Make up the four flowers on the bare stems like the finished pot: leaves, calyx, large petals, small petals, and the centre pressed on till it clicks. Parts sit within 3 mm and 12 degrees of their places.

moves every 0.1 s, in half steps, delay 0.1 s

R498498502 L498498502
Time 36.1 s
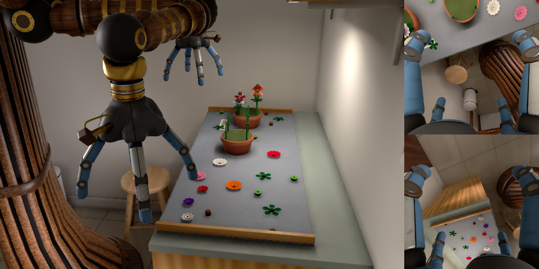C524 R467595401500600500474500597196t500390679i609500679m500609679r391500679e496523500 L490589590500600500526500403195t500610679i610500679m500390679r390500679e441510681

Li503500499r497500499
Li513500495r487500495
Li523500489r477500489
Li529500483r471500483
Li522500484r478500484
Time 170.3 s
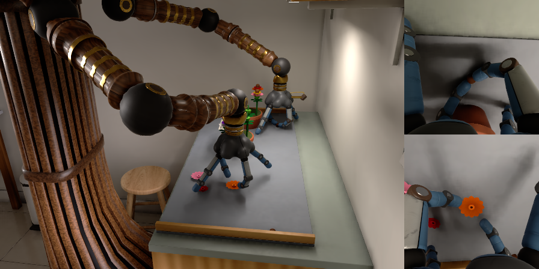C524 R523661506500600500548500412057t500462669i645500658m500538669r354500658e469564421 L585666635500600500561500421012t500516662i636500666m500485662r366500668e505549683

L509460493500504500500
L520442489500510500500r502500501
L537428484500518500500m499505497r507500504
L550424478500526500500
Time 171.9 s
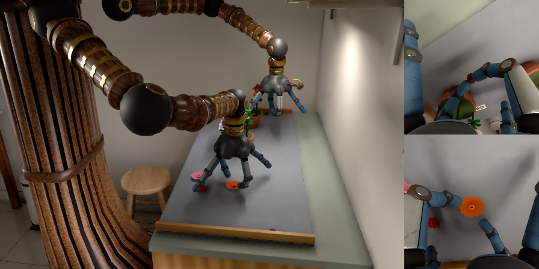C524 R523661506500600500548500412057t500462669i645500658m500538669r354500658e469564421 L572639605501600500509500400012t500516663i632500669m500484663r378500675e510530680

L415444484500498502500e481472527
L414444492500492502500
L412444496500486502500
L409450498499480504500
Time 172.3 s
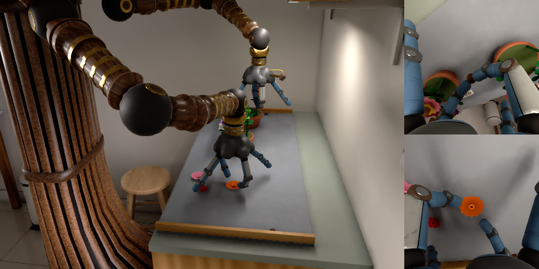C524 R523661506500600500548500412057t500462669i645500658m500538669r354500658e469564421 L551626601501600500511500401012t500516663i632500669m500484663r378500675e503520689

L414456492499474504500
L421468485500468502500
L437482478500464502500
L452492470500462502500t500496497m500504498r501500500
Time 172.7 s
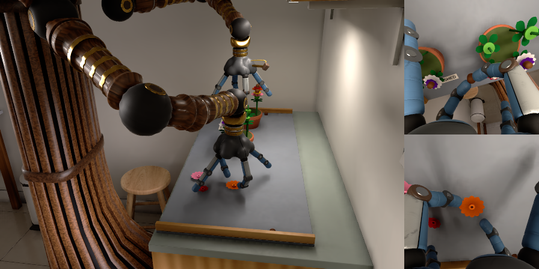C524 R523661506500600500548500412057t500462669i645500658m500538669r354500658e469564421 L535619600501600500529500404012t500516663i632500669m500484663r378500675e500515692

L461504465500464502500
L467516464500466502500
L475530468500470502500
L480540473500476500500
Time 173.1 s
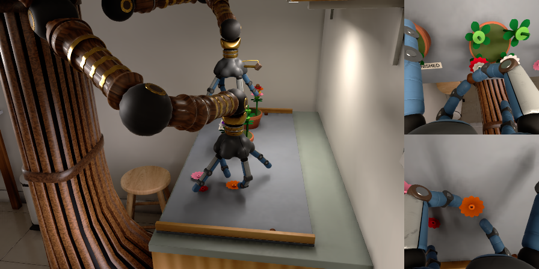C524 R523661506500600500548500412057t500462669i645500658m500538669r354500658e469564421 L526620593500600500554500416012t500515662i632500669m500484663r379500675e503517689

L488536484500486500500
L493526493500494500500
L496512499
hold
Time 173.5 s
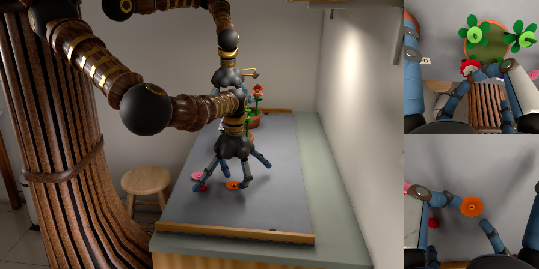C524 R523661506500600500548500412057t500462669i645500658m500538669r354500658e469564421 L523628589500600500564500424012t500515662i632500669m500484663r379500675e506524685

L498498500
hold
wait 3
L498500502
hold
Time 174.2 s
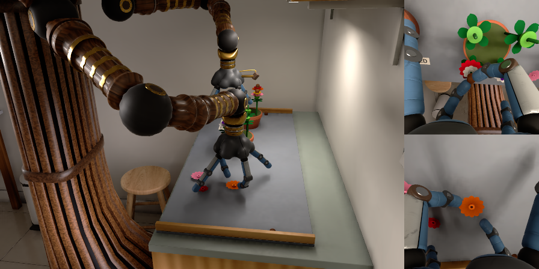C524 R523661506500600500548500412057t500462669i645500658m500538669r354500658e469564421 L523628589500600500564500423012t500515662i632500669m500484663r379500675e506524686

hold
Lt500497498m500505496
hold
R498502500 L498500500t500493495i502500498m500513491r496500498
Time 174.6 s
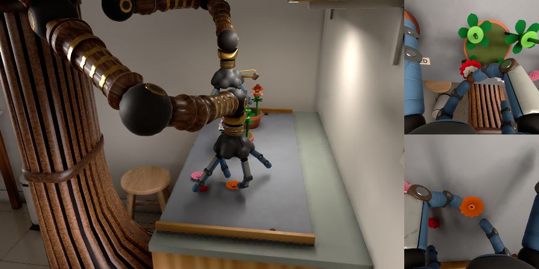C524 R523661506500600500548500412057t500462669i645500658m500538669r354500658e469564421 L523628589500600500564500423012t500515662i632500669m500484663r379500675e506524686

R498510502500496500500 L498504500t500486489i503500498m499522482r495500498
R498514502 L498508498t500480483i501500499m499530473r499500499
R498514502 L498508498i501500499r504500502
R498512500500498500500 L498506500t500480483i498500501m500530472r505500502
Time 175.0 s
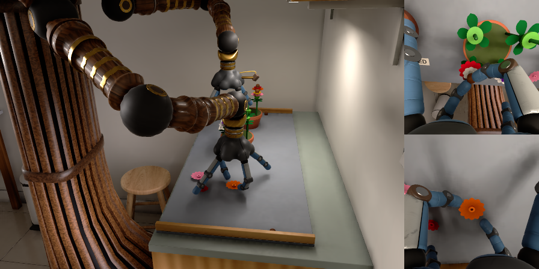C524 R523664506500600500550500413057t500462669i645500658m500538669r354500658e469565421 L524630588500600500564500423010t500514662i632500669m500485663r378500674e506525685

R498508500 L498506502i495500503r505500503
L498508502i494500504r505500502
L496510499i494500504m500531471
L498510500
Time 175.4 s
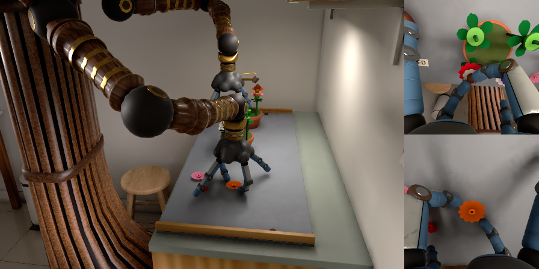C524 R523665506500600500550500414057t500462669i645500658m500538669r354500658e469565422 L524632589500600500564500423010t500514662i626500673m500485663r384500677e506526685

L498512500i499500500
L498516500
R500500500 L498522500i500500499
L498524502i496500502
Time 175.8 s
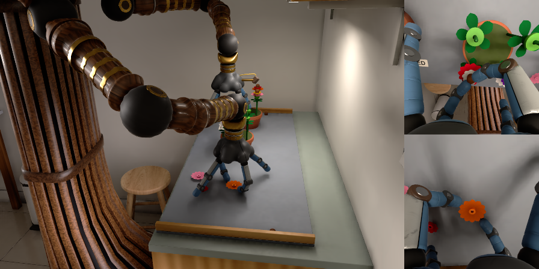C524 R523665506500600500550500414057t500462669i645500658m500538669r354500658e469565422 L524632589500600500564500423010t500514661i624500673m500484662r384500677e507527685

L498528502i495500503m500531472
L498530502i494500503
Le500526498
hold
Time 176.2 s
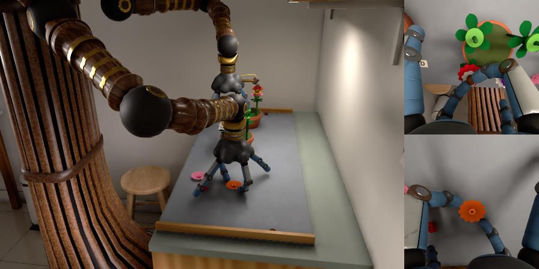C524 R523665506500600500550500414057t500462669i645500658m500538669r354500658e469565422 L524633588500600500564500423011t500514660i618500676m500483661r384500677e507527685

hold
Lt500481486i498500500m500532474
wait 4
R502498502
R501498504
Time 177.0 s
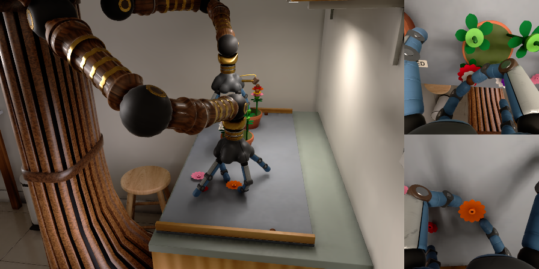C524 R523665506500600500550500414057t500462669i645500658m500538669r354500658e469565422 L524633588500600500564500423011t500514660i615500677m500483661r384500677e506528685

hold
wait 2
L496520501t500484489i499500501m500528479r502500501
L496512501t500487492i497500502m500524484r504500502
L496506501t500491495i495500502m500518489r505500502
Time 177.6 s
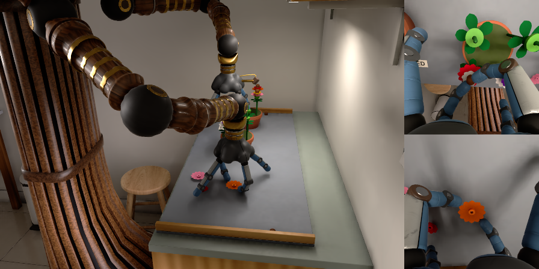C524 R523665507500600500550500414057t500462669i645500658m500538669r354500658e470565422 L524633588500600500564500423011t500514660i615500677m500483661r385500677e506528685

R498498500 L496502501t500494497m500513493r504500502
L496500501t500496499i499500500m500509496r501500500
L496500501t500497499i503500499m500507497r498500499
L498498502t500498499i505500498m500506498r495500498
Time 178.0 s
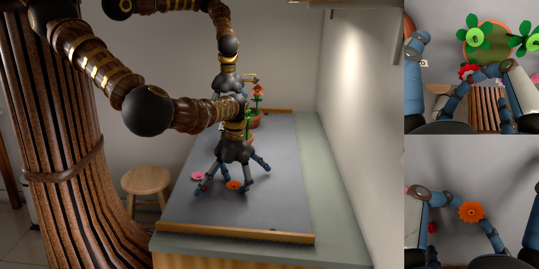C524 R524665507500600500550500414057t500462669i645500658m500538669r354500658e470565422 L524632589500600500564500423011t500515662i611500679m500484662r389500679e506527685

L498498500i508500497m500504498r492500497
L498498500t500498499i510500495r490500496
L498496500i511500494m500503498r489500495
Lt500498499i511500494r490500494
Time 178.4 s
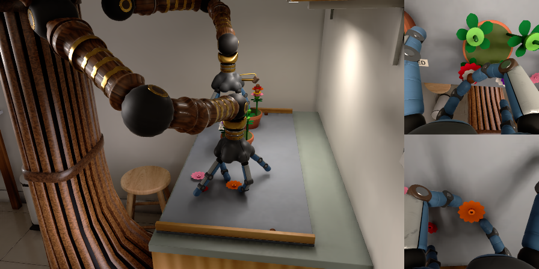C524 R524665507500600500550500414057t500462669i645500658m500538669r354500658e470565422 L524632589500600500564500423012t500515663i620500675m500484663r379500675e506527685

Li510500495r491500494
Lt500499499i508500495r492500495
Li506500496r493500496
Rt500502498m500498496 Li503500498m500502499r497500498
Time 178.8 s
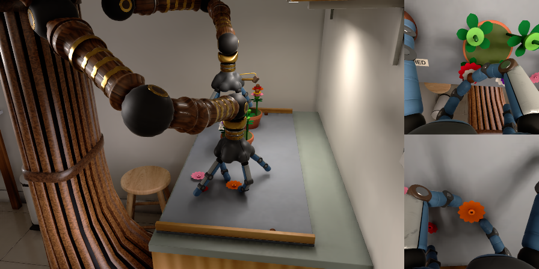C524 R523665507500600500550500414057t500462669i645500658m500538669r354500658e470565422 L524631589500600500564500423011t500515662i632500669m500484663r369500669e506527685

R498502500t500506494m500495494 Lt500499500i499500501m500501500r502500501
R498504500 Lt500501500i497500502m500499500r505500503
Rm500495498 Lt500502500i497500502m500498500
Rm500496499 Lt500503500m500498500r502500501
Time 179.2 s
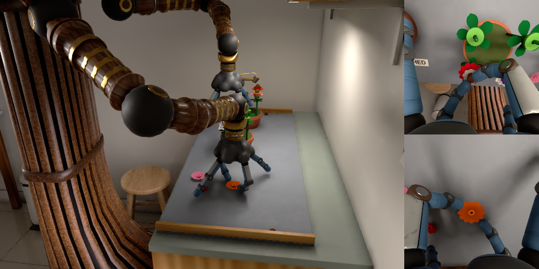C524 R524665507500600500550500414048t500467664i645500658m500534664r354500658e470565422 L524631589500600500564500423012t500515663i633500668m500484663r368500668e506527685

R498500500t500501500m500494500 Lt500503500m500497500
Rm500500499 L498498500t500505500i502500499m500494500r497500498
Rt500501500i499500501m500496497r501500501 L496486499t500510500i508500494m500490500r491500494
Rt500503498i493500506m500493496r505500504 L497472504t500512500i510500492m500488500r489500492
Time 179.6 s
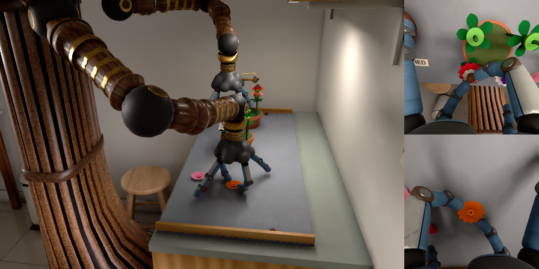C524 R524666507500600500550500414045t500467664i645500658m500531664r354500658e470565422 L524631589500600500564500423019t500519662i632500668m500480663r370500669e506527685

Ri492500506r508500507 L498460522498498500500i510500492r489500492
Ri492500506m500494498r508500506 L499456542498494500500i507500494r492500494
R498490502i492500506r508500506 L499462569498490500500
R497478504i492500505r507500505 L504472590496490499500i502500498r498500498
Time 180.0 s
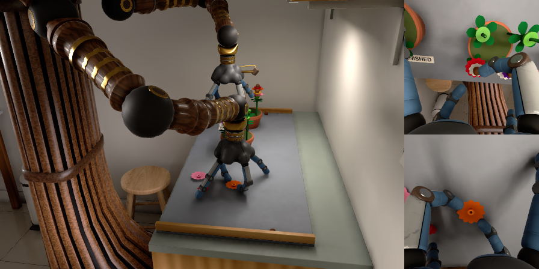C524 R523666507500600500550500414045t500466664i637500665m500530663r363500665e470565422 L524622595500600499567499425043t500531662i644500659m500469663r355500659e498519695

R497458508498504500500i492500505r508500505e508488501 L508482601496490499500
R497440518498508500500i492500505r507500505e514486504 L512490601496490499500i501500499
R493434543500518500500i494500504r506500504 L516498600496492499500r497500497
R491436567500528500500i494500504r505500503 L518504600496492501500
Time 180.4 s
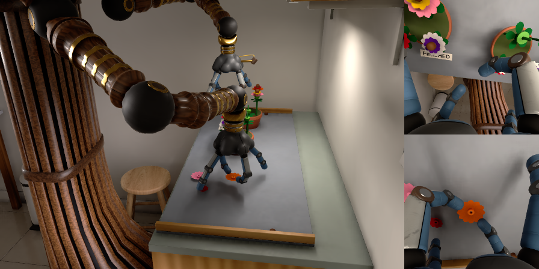C524 R523657509500600500548499412045t500466664i628500670m500530663r371500670e471562422 L526619614501600496571496430043t500531662i645500658m500468663r357500660e484516707

R491440580500532500500i495500503r501500501 L517508598496492499500
R493444584500534502500r501500500 L515512598496492499500
R495442582500536502500 L512514599496490499500
R499440579500536500500m500495497r499500499e545502562 L514512600498490500500
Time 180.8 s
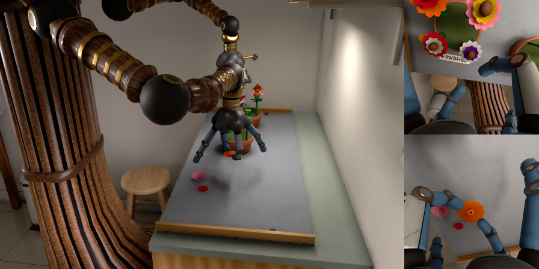C524 R522643526500600500525500403045t500466664i622500674m500530663r374500673e480562431 L530621637501600492575494435043t500531662i646500657m500468663r357500660e467516718

R504438578500534500500r502500501e544500566 L517510596498492500500e450516522
R508438578500534500500e547494570 L520512592498492500500
R511440581500534498500 L520524588498492500500
R515442583500534498500 L522538578498494498500
